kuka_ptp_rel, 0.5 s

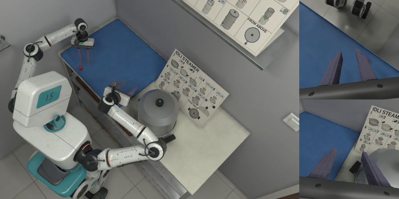R joints 125 50 -83 134 -105 87 79, 461 -145 1143, 82 10 -57, 12 -99 0, 64. L joints 103 33 -96 57 -65 107 -121, 522 243 969, -28 -18 -94, -52 86 -1, 35. Torso joints 289. Base. Camera -129 -584 2394, 42 22 -88, 56 -83 6

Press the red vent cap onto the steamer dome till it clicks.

R: PTP_REL {A1 -0.01, A2 0.08, A3 0.01, A4 0.04, A5 0.00, A6 -0.03, A7 -0.02}
L: PTP_REL {A1 -7.78, A2 -1.03, A3 -1.10, A4 -16.77, A5 -0.12, A6 3.69, A7 -14.52}
